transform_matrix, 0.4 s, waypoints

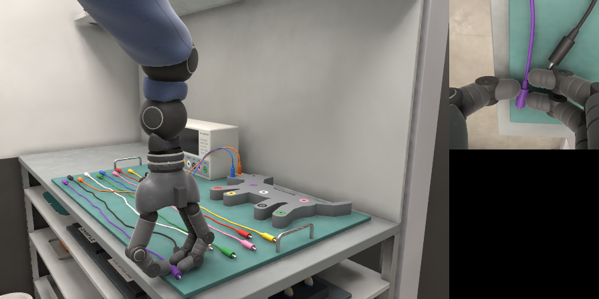R 722 -62 906, 4 -6 -100, 75 66 -1, 6, tips 0 -16 159, 15 13 160, -15 13 161. Base. Camera 853 -629 1230, -7 98 -19, 100 7 0
matrix: -0.660 0.750 0.044 0.722 0.748 0.661 -0.061 -0.062 -0.075 -0.007 -0.997 0.906; gripper: 0.006; thumb: 0.000 -0.016 0.159; index: 0.015 0.013 0.160; middle: -0.015 0.013 0.161
base: 0.000 0.000 0.000

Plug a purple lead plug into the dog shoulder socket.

matrix: -0.661 0.749 0.048 0.722 0.746 0.663 -0.063 -0.062 -0.079 -0.006 -0.997 0.904; thumb: 0.000 -0.018 0.159; index: 0.015 0.006 0.160; middle: -0.015 0.015 0.160
